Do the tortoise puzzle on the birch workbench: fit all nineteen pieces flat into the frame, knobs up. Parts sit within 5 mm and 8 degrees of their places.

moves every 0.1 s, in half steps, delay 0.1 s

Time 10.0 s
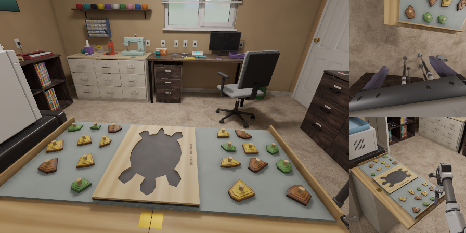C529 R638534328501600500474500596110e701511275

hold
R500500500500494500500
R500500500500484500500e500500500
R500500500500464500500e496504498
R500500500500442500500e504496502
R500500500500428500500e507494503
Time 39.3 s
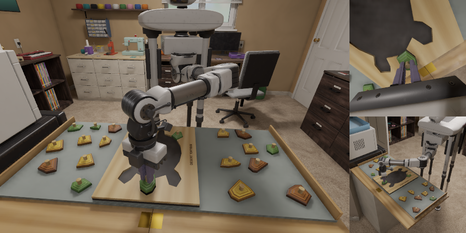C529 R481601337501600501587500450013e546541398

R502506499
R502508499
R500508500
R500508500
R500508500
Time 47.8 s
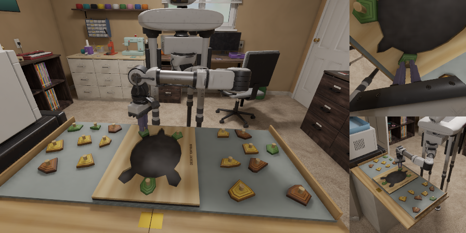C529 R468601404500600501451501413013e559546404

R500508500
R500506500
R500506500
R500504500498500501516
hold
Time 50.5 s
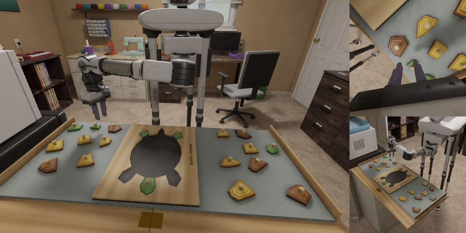C529 R415595418500600500454501411029e502537394

R458516512
R475514506
hold
hold
hold
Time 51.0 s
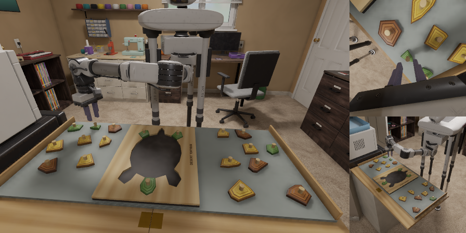C529 R409597420500600500455500411029e496538394

R502510499
R502520499
R502532499
R502534499
R502530499
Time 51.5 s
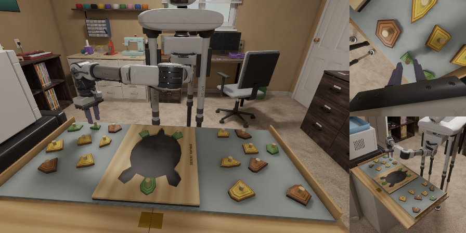C529 R410603420500600500455500411029e496541394

R499522498
hold
R500504500
hold
R500500500500500500471
R500500500
hold
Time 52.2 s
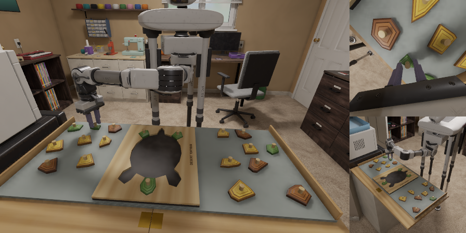C529 R410606420500600500455500411029e496542393

hold
hold
hold
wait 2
R500490500
R501476502
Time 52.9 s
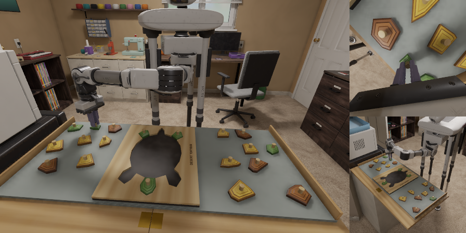C529 R410606420500600500455500411013e496542393

R507454500500504500500
R517442496500510500500
R541446493501526497500
R566460489501542497500
R595478485500562500500
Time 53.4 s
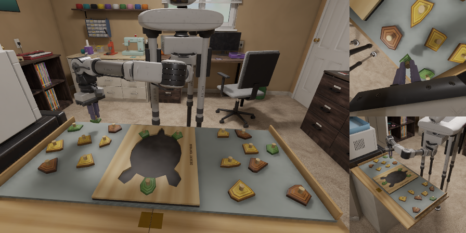C529 R415594419501600500444501417013e504537393

R617492483500574500500e618526492
R632500480502582499500
R635502478502586499500
R638502479500588500500
R636502480499588498500e643524539
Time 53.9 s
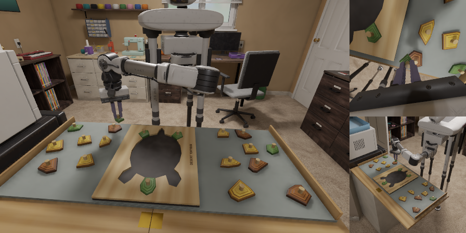C529 R446592414500600501404500471013e538545395

R636502480499588498500e642512556
R634500479501586497500e637504570
R619500482502576499500e621500575
R599502484502564499500e595510568
R569506489499546498500e565498554
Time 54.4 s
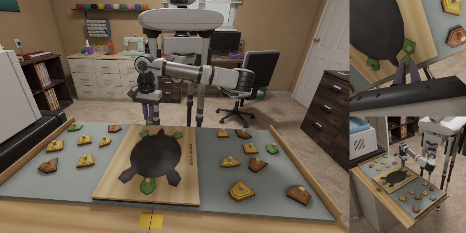C529 R478592409499600501409499542013e570548411

R542514492499528498500e541488538
R518524495500514500500e521488522
R506534498e507508507
R500532500500500500500
R500524500
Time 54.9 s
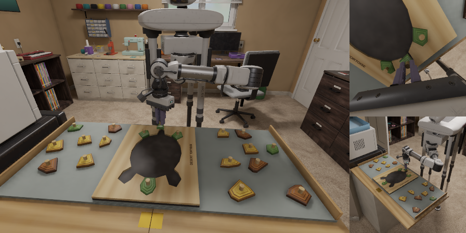C529 R486598408500600502419499558013e576548417

R500512500
hold
hold
hold
R500504500
R500508500
